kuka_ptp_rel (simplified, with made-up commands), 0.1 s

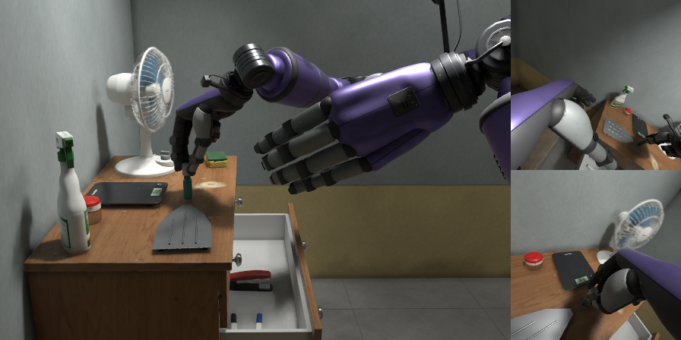R joints 73 19 -54 75 19 -97 89, 1025 -269 427, 21 11 -97, 63 -77 5, 11, tips 26 64 217, 42 101 220, 10 102 219, -17 76 97, -39 74 88. L joints 48 34 -25 135 33 -93 113, 749 178 631, 43 -75 -50, -80 -57 17, 168, tips 26 18 216, 37 -182 218, 7 -183 219, -22 -184 213, -49 -181 180. Torso joints 386. Camera 869 1065 858, -2 -95 -32, -100 2 1

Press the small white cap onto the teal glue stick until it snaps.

R: PTP_REL {A1 -0.12, A2 -0.03, A3 -0.02, A4 -0.12, A5 -0.09, A6 0.18, A7 0.03}
R: GRIP(0.0)
